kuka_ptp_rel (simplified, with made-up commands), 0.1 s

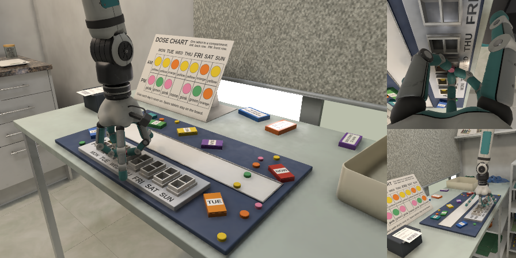R joints -16 48 123 -1 9 -114, 437 112 45, 0 0 -100, -66 76 0, 11, tips 0 -14 132, 98 -31 140, 8 11 132, -7 10 132, -104 -34 137. Torso joints 896. Base. Camera 151 -469 383, 61 69 -40, 75 -66 -1

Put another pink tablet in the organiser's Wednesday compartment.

GRIP(7.2)
SET_middle({middle_x -1.0, middle_y 0.0, middle_z 0.7})
